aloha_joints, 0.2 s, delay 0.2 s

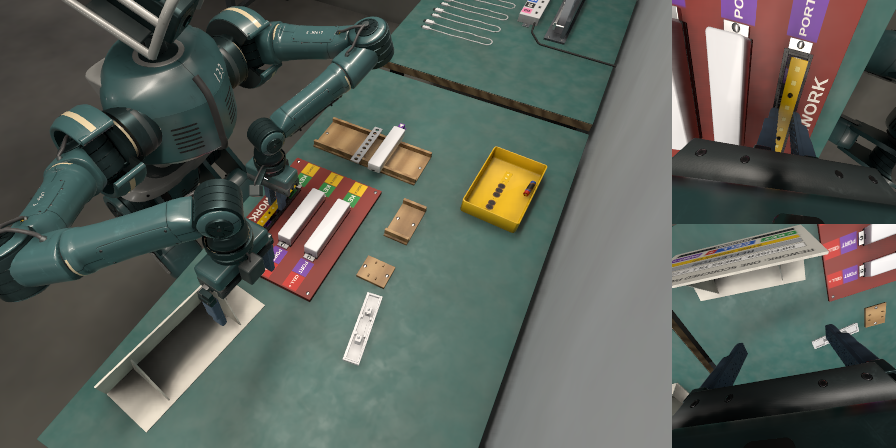R joints 116 51 -96 94 -72 104 -136, 460 -269 994, 0 0 -100, 0 100 0, 110. L joints 104 16 -107 129 -87 72 24, 267 24 800, 0 0 -100, -100 -8 0, 17. Torso joints 259. Base. Camera 810 -506 1682, -35 50 -79, 83 56 -1
[1.819, 0.285, -1.867, 2.245, -1.516, 1.251, 0.424, 0.16, 2.032, 0.892, -1.668, 1.644, -1.260, 1.810, -2.367, 1.00, 0.259, 0.000, 0.000, 0.000]

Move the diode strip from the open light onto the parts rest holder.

[1.865, 0.358, -1.819, 2.271, -1.444, 1.289, 0.373, 0.11, 2.032, 0.891, -1.668, 1.644, -1.260, 1.810, -2.366, 1.00, 0.259, 0.000, 0.000, 0.000]
